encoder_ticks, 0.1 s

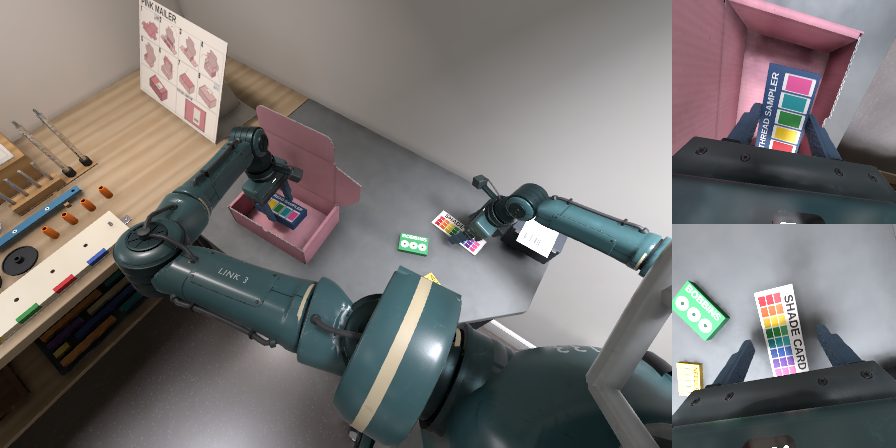R joints 79 -6 -108 60 91 -51 -6, 490 148 853, 9 32 -94, 96 -28 0, 87. L joints 103 102 -117 89 98 -78 -108, 283 579 914, 0 -18 -98, -100 5 -1, 60. Torso joints 438. Base. Camera -36 239 1594, 44 24 -87, 49 -87 0
2949,1975,822,2735,3081,1471,1975,87,3218,3214,719,3064,3159,1158,823,60,438,0,0,2048

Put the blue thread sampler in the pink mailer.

2949,1975,822,2735,3081,1471,1975,87,3183,3179,653,3033,3187,1255,805,57,438,0,0,2048
